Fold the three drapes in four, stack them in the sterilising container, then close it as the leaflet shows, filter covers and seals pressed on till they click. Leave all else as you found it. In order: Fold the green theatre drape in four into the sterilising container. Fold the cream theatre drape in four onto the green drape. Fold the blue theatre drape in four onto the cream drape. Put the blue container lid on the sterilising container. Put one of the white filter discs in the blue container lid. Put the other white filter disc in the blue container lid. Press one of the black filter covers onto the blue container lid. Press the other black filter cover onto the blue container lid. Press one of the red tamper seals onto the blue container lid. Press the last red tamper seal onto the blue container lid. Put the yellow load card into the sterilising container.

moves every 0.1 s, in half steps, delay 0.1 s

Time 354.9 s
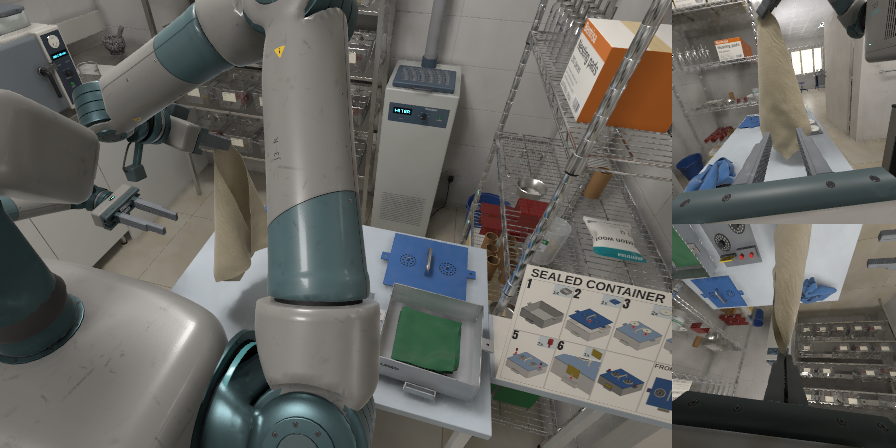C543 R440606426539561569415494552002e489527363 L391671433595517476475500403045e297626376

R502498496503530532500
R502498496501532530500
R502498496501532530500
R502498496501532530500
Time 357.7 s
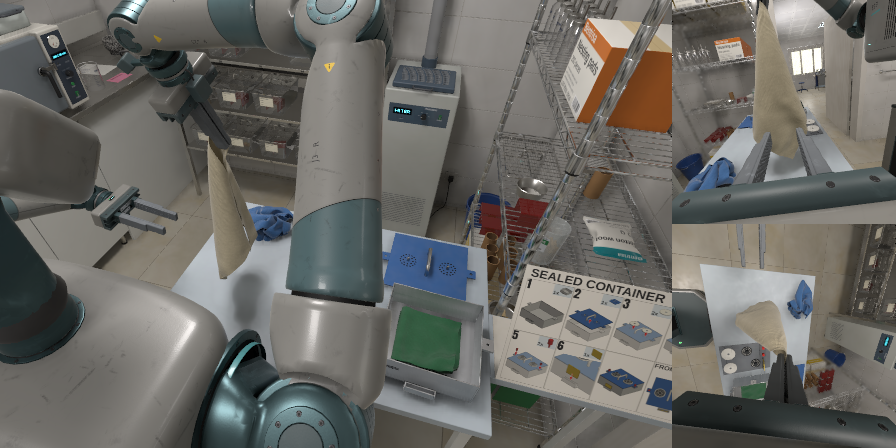C543 R440606425524593528536465587002e501535370 L391671433596517476475500403045e296626376

R504498496
hold
hold
hold
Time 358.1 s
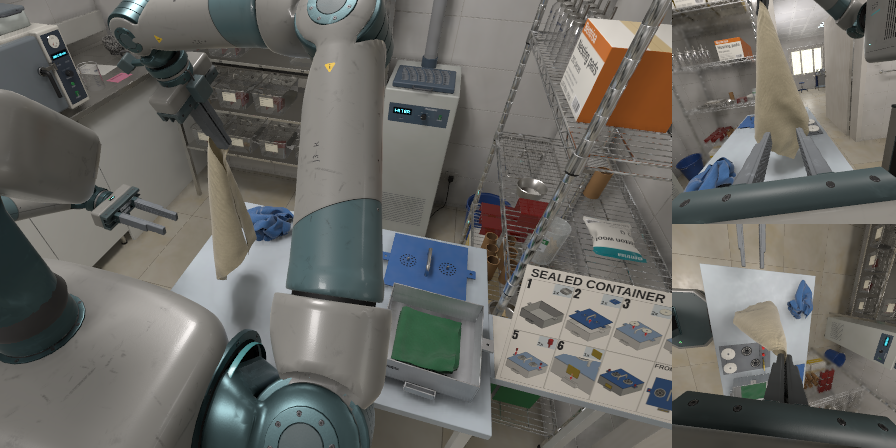C543 R440607425524593528535465587002e501535369 L391671433595517476475500403045e296626376

R502498496499512506500
R502498496497524512500
R502498496496534517500
R502498496494538519500
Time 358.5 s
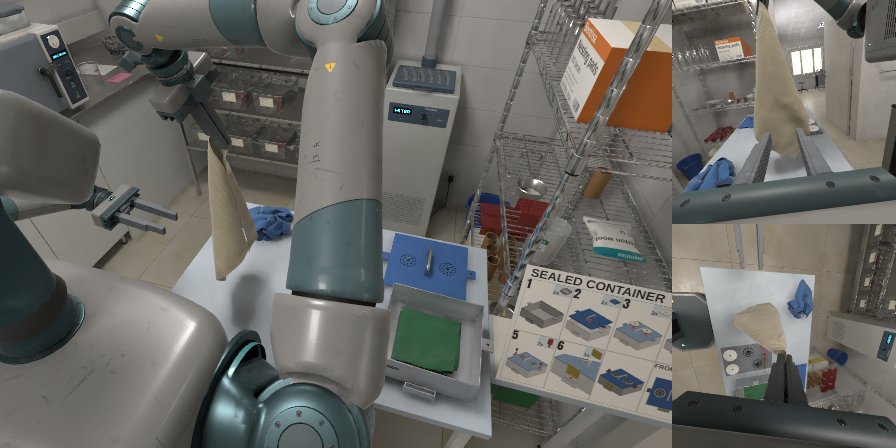C543 R440606425523594526540466585002e501535370 L391671433596517476475500403045e296626376

R502498496494538519500
R501498494494538519500
R501498494494538519500
R502498496494538519500
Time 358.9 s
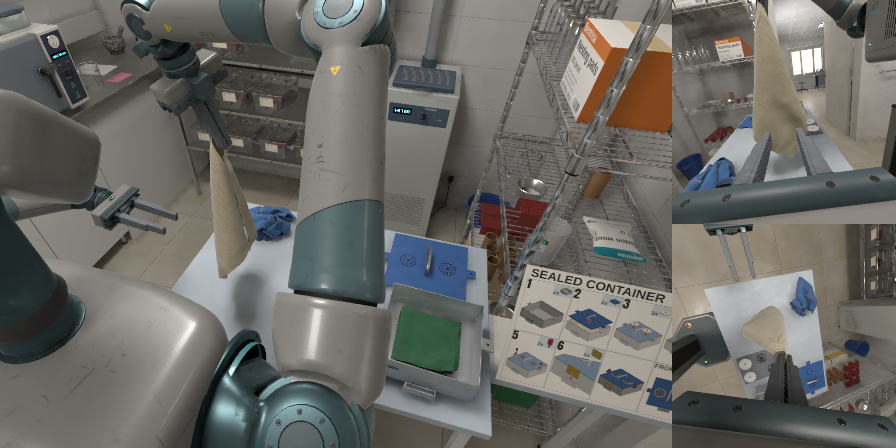C543 R440606425519596520558473577002e503537371 L391671433595517476475500403045e296626376

R502498496492538519500e505510508
R502498496490538517500
R502498496489538515500
R500496496489538515500
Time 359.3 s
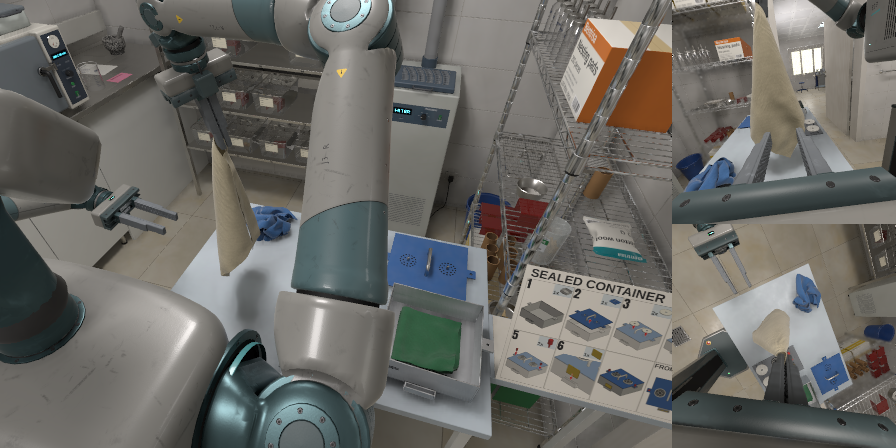C543 R440606425512599511577484562002e505538371 L391671433595517476475500403045e296626376

R502496496489538515500
R502498496489540515500
R501498494489540515500
R502498496489538515500
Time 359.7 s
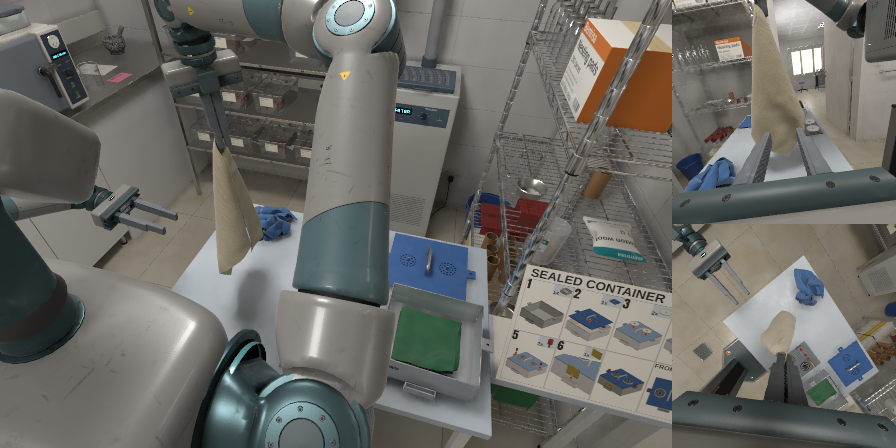C543 R440606424505600503589494545002e506539372 L391671433596517476475500403045e296626376

R499496494487538513500
R499498494487538513500
R500498496485538512500
R502498496485538512500
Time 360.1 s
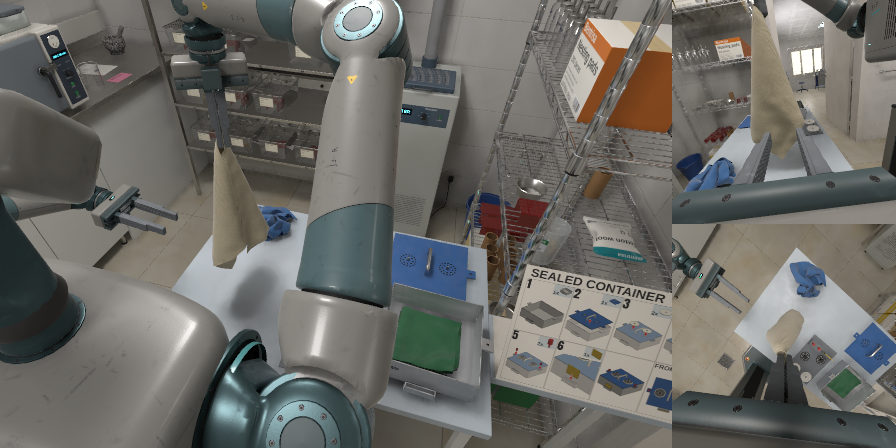C543 R440606424498600496597503525002e508541373 L391671433595517476475500403045e296626376

R502496496485538512500
R502496496485538512500
R502496496485538512500
R502498496483538512500
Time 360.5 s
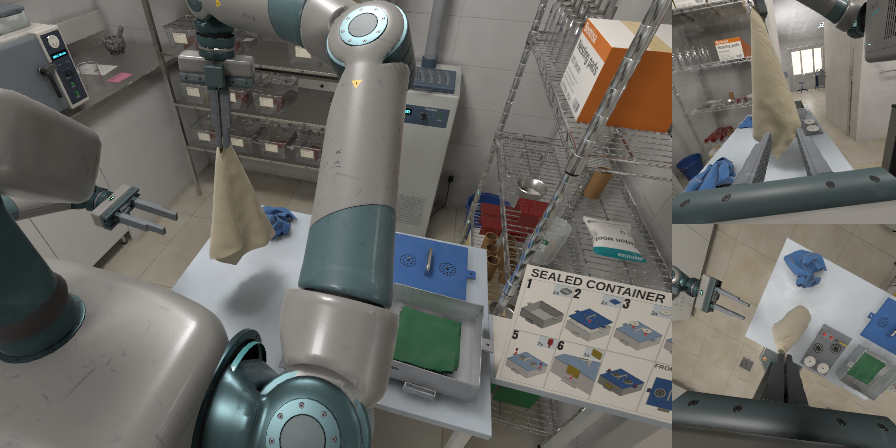C543 R440606424490599489599511504002e510543374 L391671433596517476475500403045e296626376

R502498496483536510500
R499498494481536508500
R499496494481536508500
R499496494481536508500
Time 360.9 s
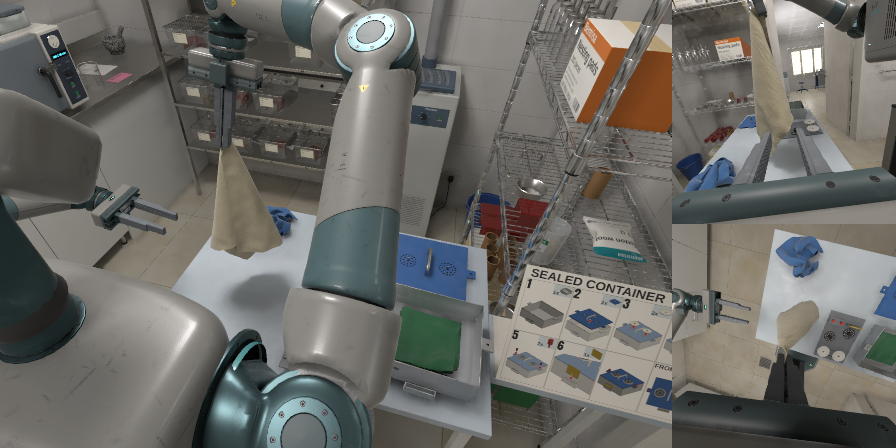C543 R440606424482597483598515485002e512546375 L391671433595517476475500403045e296626376

R502498496481536508500
R502498496479536508500
R502498496479536508500
R502496496479536508500
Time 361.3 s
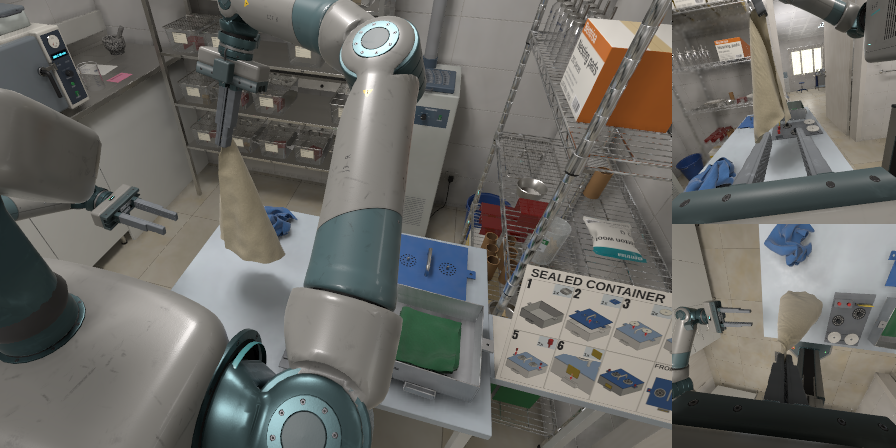C543 R439606424474594477591516462002e514548376 L391671433596517476475500403045e296626376

R502496496479534508500
R502496496478534506500e507514505
R502498496477532506500
R500496496476532504500
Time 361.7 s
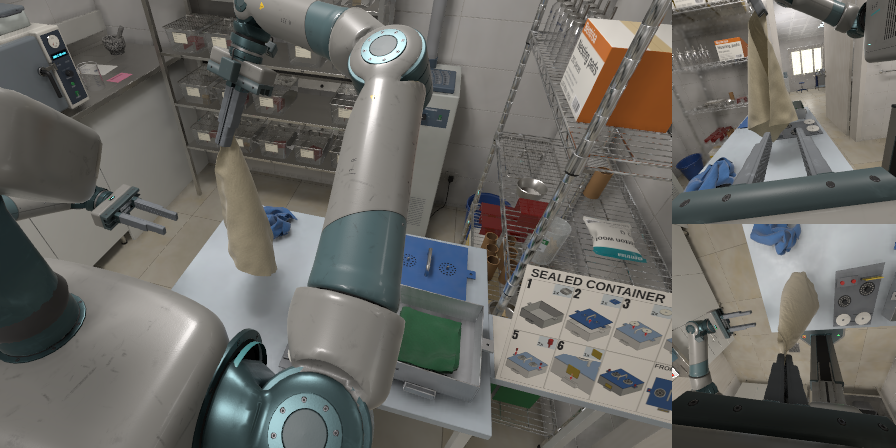C543 R439606424465589471581514443002e517550376 L391671433595517476475500403045e296626376

R500498496475532506500
R502496496474532505500
R502496496475532506500
R502496496476532504500
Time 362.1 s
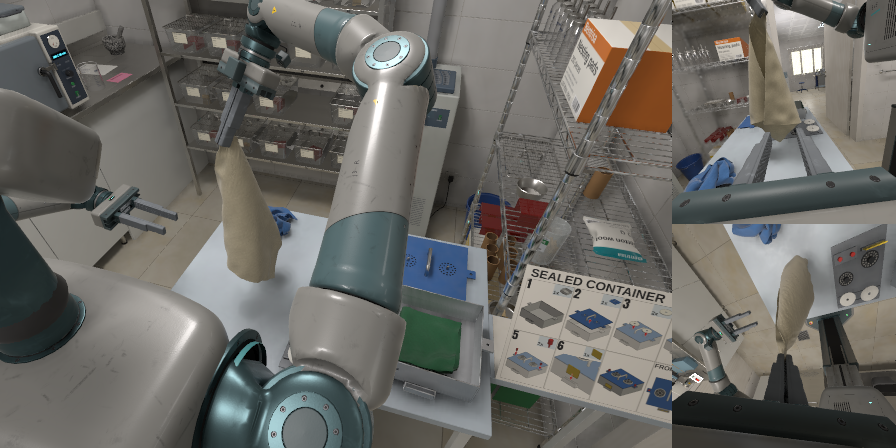C543 R439606424457584467569507428002e519553377 L391671433596517476475500403045e296626376

R501498494482524504500
R502498496
hold
hold
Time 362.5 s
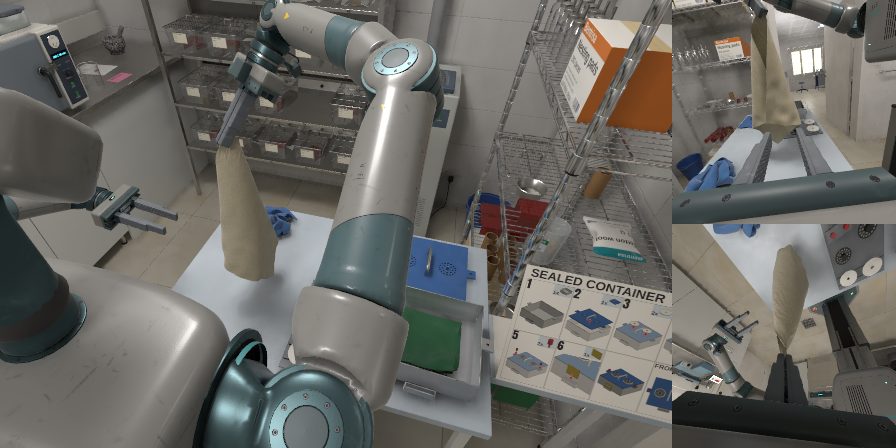C543 R439605424450579464558500419002e522554377 L391671433595517476475500403045e296626376

hold
R502498496
hold
hold
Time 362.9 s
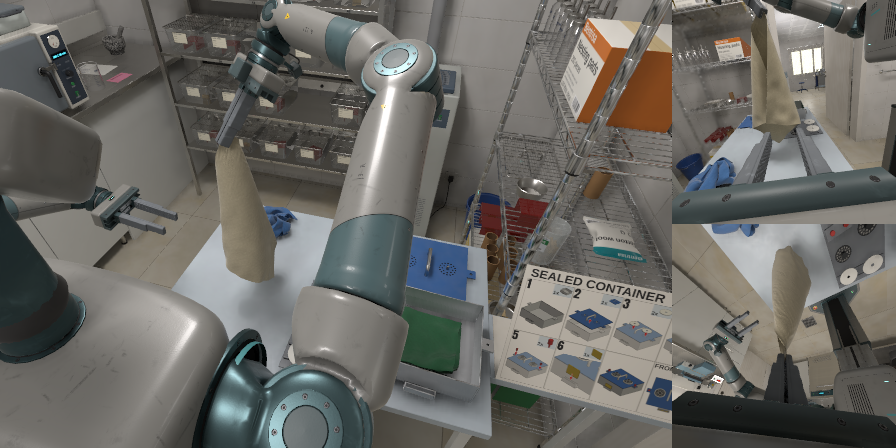C543 R439605424450579464558500419002e522555377 L391671433596517476475500403045e296626376

hold
hold
hold
hold
